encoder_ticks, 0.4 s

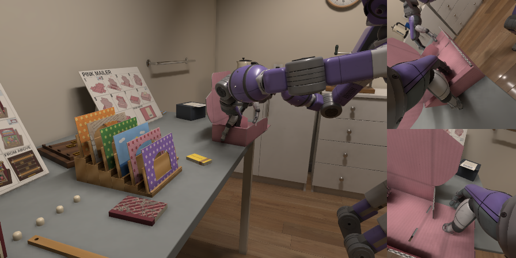R joints 52 31 -16 108 30 -76 45, 571 -188 834, 9 36 -93, 97 -23 0, 55, tips 15 12 124, 22 82 125, 4 82 125, -13 82 122. L joints 109 27 -92 66 111 -58 -79, 604 65 825, 23 5 -97, 23 97 10, 85, tips 15 4 125, 21 -97 126, 4 -97 126, -12 -97 122. Torso joints 378. Base. Camera 400 1109 1146, 31 -91 -27, -95 -32 0
2637,2402,1864,3277,2394,1184,2564,55,15,12,124,22,82,125,4,82,125,-13,82,122,3291,2358,999,2798,3315,1386,1150,85,15,4,125,21,-97,126,4,-97,126,-12,-97,122,378,0,0,2048

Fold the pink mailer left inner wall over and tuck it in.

2639,2402,1864,3274,2394,1185,2564,55,15,12,124,21,81,125,4,82,125,-13,82,122,3279,2359,1000,2795,3310,1392,1143,86,15,4,125,21,-97,126,4,-97,126,-12,-98,122,378,0,0,2048
